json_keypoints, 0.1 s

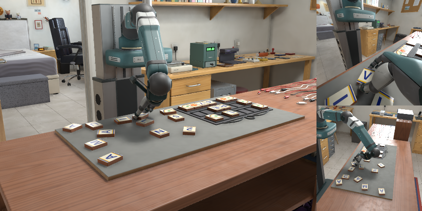R 441 -217 27, -57 -27 -78, -43 90 0, 33, tips 16 14 124, 15 79 125, 7 44 67. Base. Camera 1416 -849 384, -78 57 -27, 59 81 -1
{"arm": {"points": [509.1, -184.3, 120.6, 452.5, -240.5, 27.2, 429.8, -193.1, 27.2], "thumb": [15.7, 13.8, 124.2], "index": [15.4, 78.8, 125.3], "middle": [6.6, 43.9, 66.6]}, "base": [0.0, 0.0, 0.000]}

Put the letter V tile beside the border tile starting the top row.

{"arm": {"points": [508.2, -184.2, 131.4, 448.3, -233.6, 38.0, 432.1, -199.6, 38.0], "thumb": [16.8, 35.1, 120.4], "index": [17.5, 59.1, 121.5], "middle": [6.6, 43.9, 63.6]}, "base": [0.0, 0.0, -0.001]}
